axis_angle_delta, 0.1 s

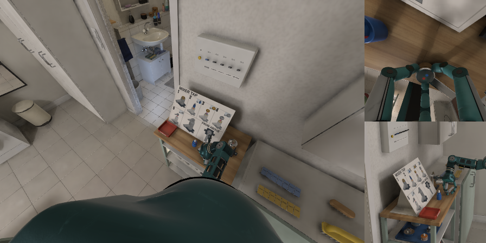R 447 10 897, 0 0 -100, -32 -95 0, 32, tips 0 -24 152, 22 13 152, -21 12 151. Base. Camera 98 29 1712, 55 23 -80, 39 -92 0

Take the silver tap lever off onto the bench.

position: 0.0 0.0 0.0; gripper: 3.7; thumb: 0.0 -0.3 0.0; index: 0.2 0.2 0.0; middle: -0.2 0.2 0.0
base: 0.0 0.0 0.0
